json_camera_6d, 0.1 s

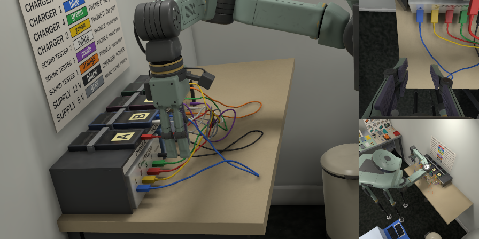R 3 46 999, 17 91 38, 24 -41 88, 42. Base. Camera 1360, -17 -91 -38
{"arm": {"position": [0.003, 0.046, 0.999], "rotation": [-0.955, 0.055, 0.290, 0.243, -0.411, 0.879], "gripper": 0.042}, "base": [0.000, 0.000, 0.000]}

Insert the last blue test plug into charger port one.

{"done": true}
